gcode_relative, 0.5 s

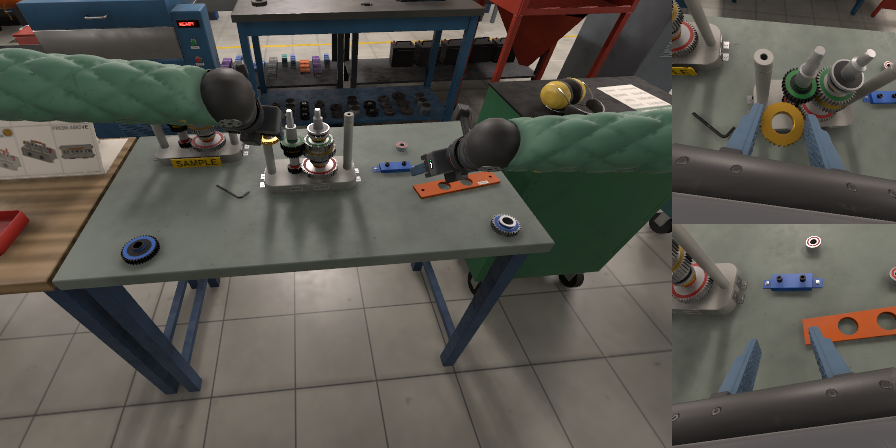R 734 -279 126, 68 19 -71, 26 -96 0, 55. L 805 79 194, 68 -17 -71, -24 -97 0, 47. Base. Head -6 45. Camera 143 -10 575, 69 -7 -72, -10 -100 0

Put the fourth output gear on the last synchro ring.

T1 G91 G1 X-49.2 Y-104.0 Z-22.1 A-0.1 B-0.1 C2.4 S55.2
T2 G91 G1 X45.6 Y-64.9 Z37.0 A0.1 B-0.4 C2.4 S36.8
